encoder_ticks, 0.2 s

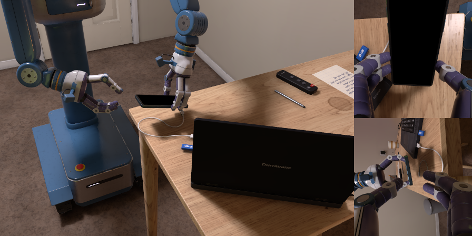R joints 125 -9 105 118 -66 11, 608 13 110, 44 84 -32, -1 -35 -94, 32, tips 0 -25 145, 12 24 146, -12 24 146. L joints 129 4 81 24 -42 -25, 646 180 79, 13 -30 -94, -99 5 -15, 69, tips 0 44 145, 12 -42 147, -12 -42 147. Torso joints 651. Camera 1412 -195 705, -69 35 -63, 44 90 3
3471,1948,3242,3396,1300,2176,32,0,-25,145,12,24,146,-12,24,146,3517,2090,2973,2320,1567,1769,69,0,44,145,12,-42,147,-12,-42,147,651

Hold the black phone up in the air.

3471,1948,3242,3396,1300,2176,33,0,-25,146,12,25,146,-12,25,146,3478,2068,2898,2343,1489,1683,54,0,17,140,12,-20,143,-12,-19,143,651
